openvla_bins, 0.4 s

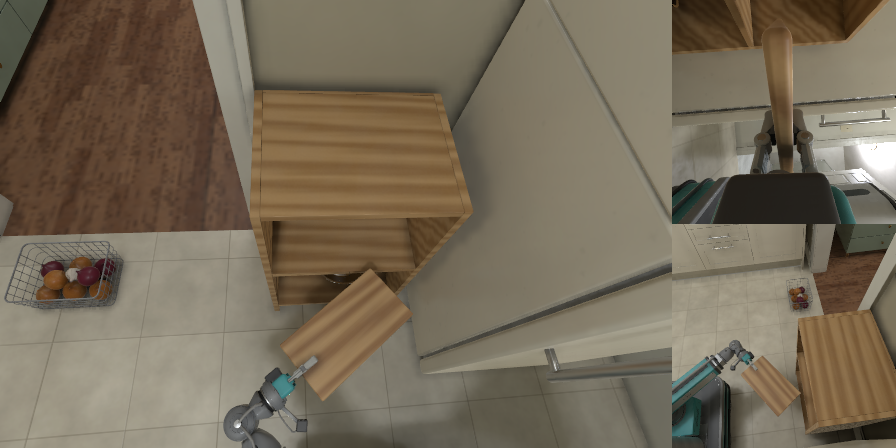R -55 323 832, 77 -56 29, 4 -41 -91, 12. Camera 1421, 9 -45 -89

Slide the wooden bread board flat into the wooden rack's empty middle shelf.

142 92 152 128 110 97 0
